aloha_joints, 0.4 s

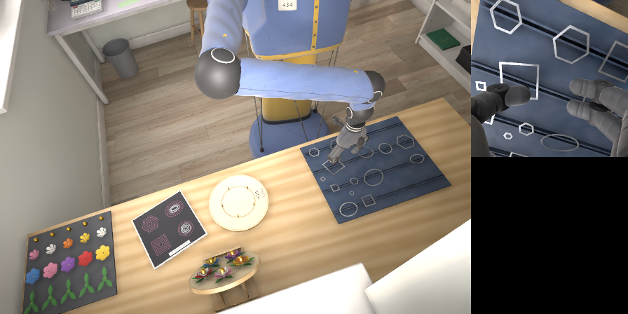R joints 99 10 -111 111 -69 2 69, 600 99 828, -1 -1 -100, -52 85 0, 46, tips 0 -35 159, 15 34 160, -15 34 161. Torso joints 661. Base. Camera 1193 -225 1848, -53 -7 -84, 7 99 -13
[1.730, 0.168, -1.936, 1.944, -1.211, 0.033, 1.206, 0.30, 0.000, -0.035, 0.159, 0.015, 0.034, 0.160, -0.015, 0.034, 0.161, 0.661, 0.000, 0.000, 0.000]

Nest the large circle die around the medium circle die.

[1.706, 0.003, -1.896, 1.837, -1.224, 0.046, 1.330, 0.31, 0.000, -0.035, 0.159, 0.015, 0.034, 0.161, -0.015, 0.034, 0.160, 0.660, 0.000, 0.000, 0.000]
